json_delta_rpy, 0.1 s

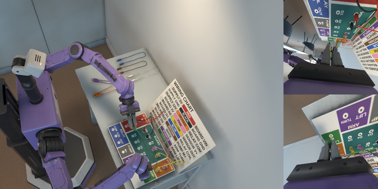R 482 -479 94, 24 -1 -97, 3 100 -1, 10. L 483 -250 194, 0 -70 -71, 100 0 0, 10. Base. Camera 256 -811 1454, 22 49 -84, 95 -32 6

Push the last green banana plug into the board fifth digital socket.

{"right": {"grip": 0.00}, "left": {"grip": 0.00}}
